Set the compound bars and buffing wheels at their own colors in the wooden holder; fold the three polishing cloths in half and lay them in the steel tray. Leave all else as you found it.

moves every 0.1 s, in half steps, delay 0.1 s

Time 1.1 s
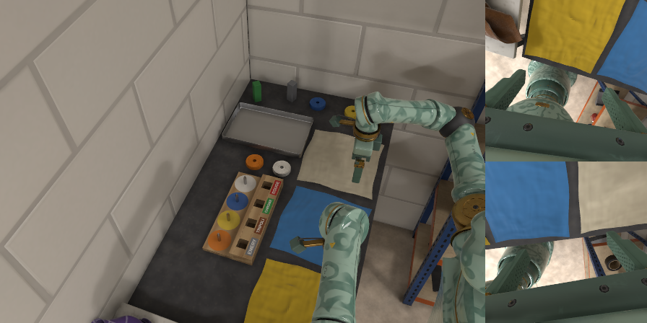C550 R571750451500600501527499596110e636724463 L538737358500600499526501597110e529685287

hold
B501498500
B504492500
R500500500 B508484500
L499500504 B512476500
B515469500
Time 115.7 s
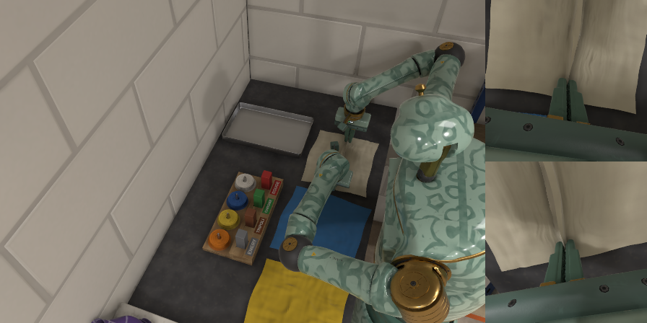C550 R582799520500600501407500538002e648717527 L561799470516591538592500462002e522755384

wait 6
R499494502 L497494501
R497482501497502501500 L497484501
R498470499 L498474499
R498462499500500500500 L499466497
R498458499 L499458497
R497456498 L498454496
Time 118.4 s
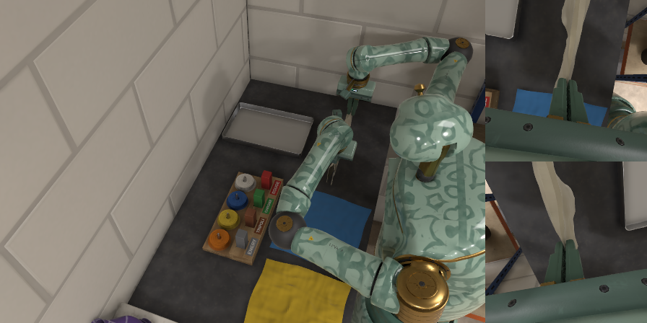C550 R579763519500600500408500538002e651712525 L559764469516591538592500461002e516731386

hold
hold
L501498498
hold
hold
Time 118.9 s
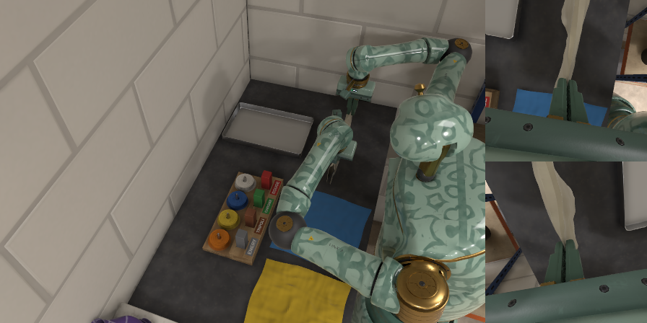C550 R579764519500600500408500538002e651712525 L559764469516591538592500461002e516731387

hold
hold
hold
hold
hold
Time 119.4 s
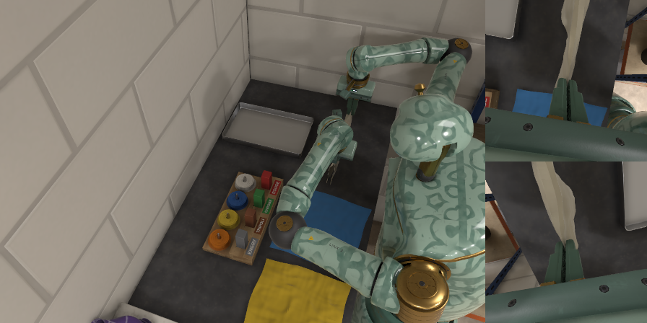C550 R579764519500600500408500538002e651712525 L559764469516591538592500461002e516731387

hold
R487498501503494499500 L495498497498494499500
R474496502503488499500 L492498494497488498500e496502495
R460496502503484499500 L488498492498484496500
R452498504504480498500 L488496492499478494500
R443496503506474499500 L487496491499474494500
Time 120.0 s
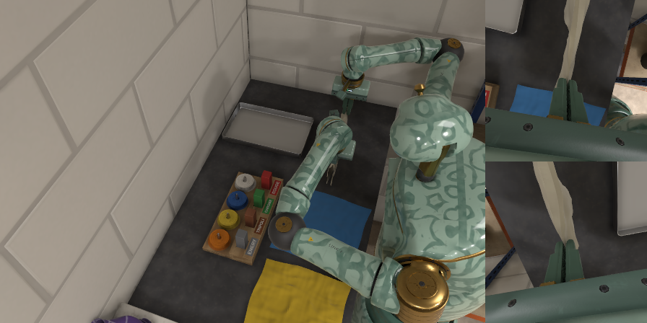C550 R572763520500600501404500529002e641716530 L557764468514591538596498471002e515731385

R434496502506470499500 L485496490499472494500
R430496501507470500500 L484496492497470493500
R429496498506470502500 L483496493497470493500
R430494497506470502500 L483496496500470493500
R431494495506472502500 L485496497500472493500
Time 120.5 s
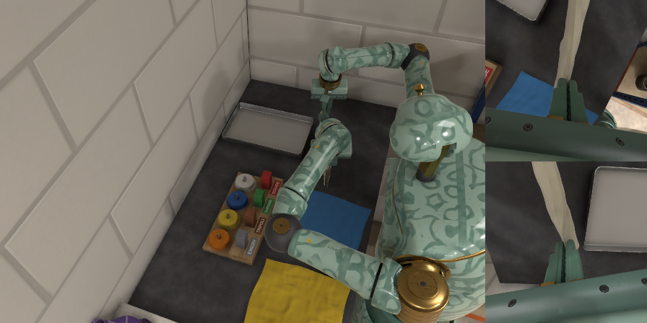C550 R554762520501600506400500503002e619726536 L552763466508591540600492498002e513727382

R430496494506470502500 L484496499500472493500
R432496493506470502500 L483496501500470493500
R433496492508470503500e432512493 L484496502502470494500
R433496489508470503500e436502491 L484496502502470494500
R436494488505470503500e440500489 L485494504503470492500
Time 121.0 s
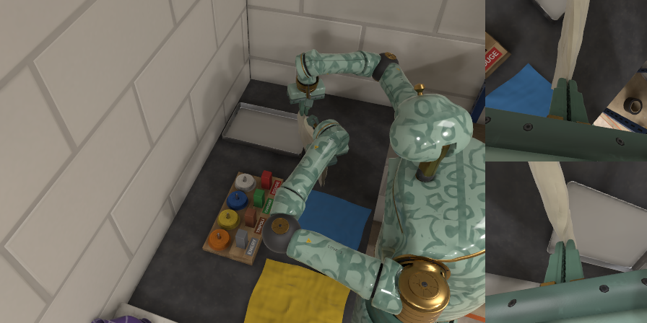C550 R535762518498599511403501475002e598731535 L548762466502590543596486525002e512724380

R438496488505472503500e446500488 L487496506504472491500
R441498487507472504500 L488498507504472491500
R445496485507472504500 L488498507505472489500
R448496485508472503500 L490498508506474487500
R449498483508474503500e459502485 L492498509506474487500e498512496
